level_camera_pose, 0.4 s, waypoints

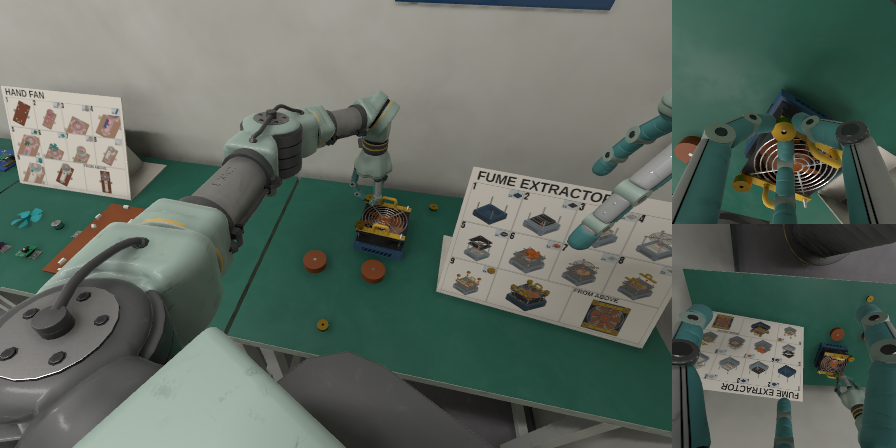R 304 212 216, 0 100 0, -79 0 62, 142, tips 0 -82 147, 71 41 147, -71 41 147. L 91 547 623, 0 100 0, 72 0 70, 18, tips 0 18 146, 14 -10 146, -16 -7 146. Base. Head 38 46. Camera 645, 0 72 69, 100 0 0
R576553304500600500421500562142t500500500i500500500m500500500 L523637406500600500572500570018t500500500i500500500m500500500 B500500500 E500500

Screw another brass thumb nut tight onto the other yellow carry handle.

L523636406500600500583500556004t500486493i487515490m521505489
